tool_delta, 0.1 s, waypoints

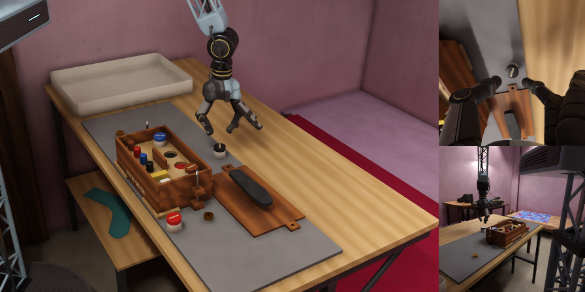R 15 771 1423, -1 100 1, 96 1 28, 42, tips 0 -34 176, 30 122 159, 0 31 178, -30 119 162. Camera 891, 1 51 86, 100 -2 0

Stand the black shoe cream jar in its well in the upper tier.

R499501511499499505499i500504496m500499500r500504496
